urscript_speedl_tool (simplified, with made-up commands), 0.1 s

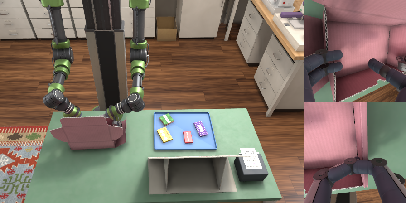R -414 1065 784, -9 100 -1, -99 -9 -7, 0, tips 0 3 136, 12 -22 96, -12 23 145. L -236 1046 758, -45 86 -22, -89 -45 4, 42, tips 0 30 130, 12 -29 130, -12 -29 131. Base. Camera 1971, 1 74 68, 100 -1 0

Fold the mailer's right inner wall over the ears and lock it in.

right: speedl(in_tool([0.002, -0.005, 0.036, 0.00, 0.00, 0.00]), a=5)
right: rq_move(254)
right: set_thumb([0.000, 0.000, 0.000])
right: set_index([0.000, 0.000, 0.000])
right: set_middle([0.000, 0.000, 0.000])
left: speedl(in_tool([0.000, 0.000, 0.000, 0.00, 0.00, 0.00]), a=5)
left: rq_move(162)
left: set_thumb([0.000, 0.000, 0.000])
left: set_index([0.000, 0.000, 0.000])
left: set_middle([0.000, 0.000, 0.000])
set_base([0.000, 0.000, 0.00])
